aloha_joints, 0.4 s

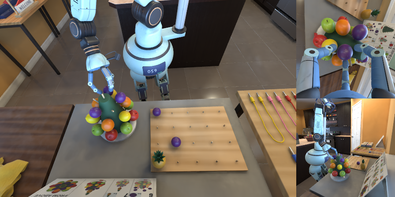R joints 65 15 138 80 44 -108, 271 -269 966, 62 10 -78, 71 -49 50, 51, tips 0 -34 146, 28 17 146, -29 16 146. Torso joints 278. Base. Camera 721 -166 1426, -60 10 -80, 25 97 -7
[1.138, 0.268, 2.415, 1.403, 0.774, -1.882, 0.36, 0.000, -0.034, 0.146, 0.028, 0.017, 0.146, -0.029, 0.016, 0.146, 0.278, 0.000, 0.000, 0.000]

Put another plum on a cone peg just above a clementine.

[1.174, 0.217, 2.417, 1.323, 0.798, -1.821, 0.36, 0.000, -0.034, 0.147, 0.030, 0.017, 0.147, -0.029, 0.017, 0.147, 0.278, 0.000, 0.000, 0.000]
